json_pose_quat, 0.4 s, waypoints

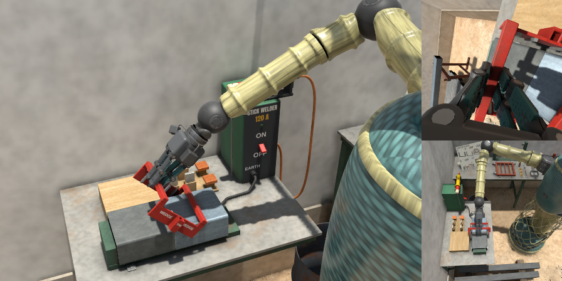R 779 -88 229, 32 64 -70, -31 -63 -71, 17. Base. Camera -63 582 1049, 58 -61 -55, -73 -69 -1
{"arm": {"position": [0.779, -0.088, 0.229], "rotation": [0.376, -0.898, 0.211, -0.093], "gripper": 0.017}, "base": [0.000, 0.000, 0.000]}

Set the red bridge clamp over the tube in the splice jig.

{"arm": {"position": [0.801, -0.047, 0.170], "rotation": [0.148, -0.963, 0.221, -0.046], "gripper": 0.001}}
